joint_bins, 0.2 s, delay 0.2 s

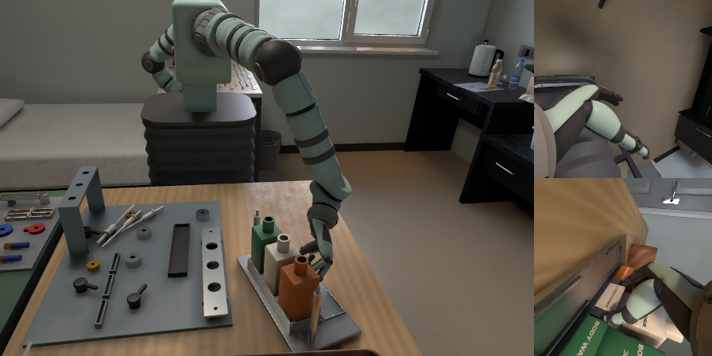R joints 51 86 -117 79 -145 78 -110, 153 -714 930, -72 -20 -66, 27 -96 0, 35, tips 13 6 105, 13 70 105, 5 37 53. L joints -48 27 -19 104 97 -8 72, 146 240 811, 82 -57 -10, -7 -27 96, 81, tips 13 10 103, 18 -89 104, 3 -90 105. Torso joints 394. Base. Camera -29 -1282 1469, 16 86 -47, 99 -16 4

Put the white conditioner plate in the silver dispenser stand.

133 133 127 133 126 132 124 117 128 128 128 128 130 128 128 128 128 128 128 128 128 128 128 128 255 128 128 128 128 128 128 128 128 128 128 128 128 128
